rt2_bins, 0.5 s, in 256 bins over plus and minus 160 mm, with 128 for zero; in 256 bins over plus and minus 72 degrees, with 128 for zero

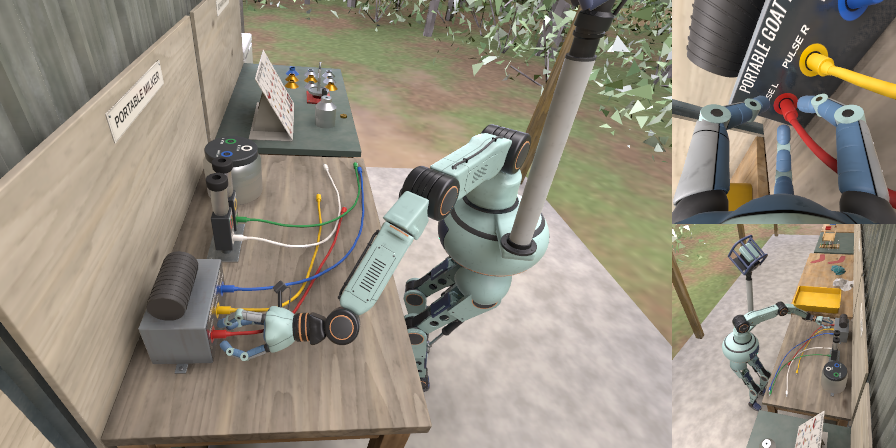R 560 606 891, 96 17 -20, -19 -5 -98, 37, tips 0 -27 147, 23 13 146, -23 13 147. Base. Camera 291 1057 1607, 10 -77 -63, -98 -20 8

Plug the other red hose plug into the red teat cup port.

0 94 87 173 92 141 154 191 128 129 128 127 128 129 128 128 128 128 128 128
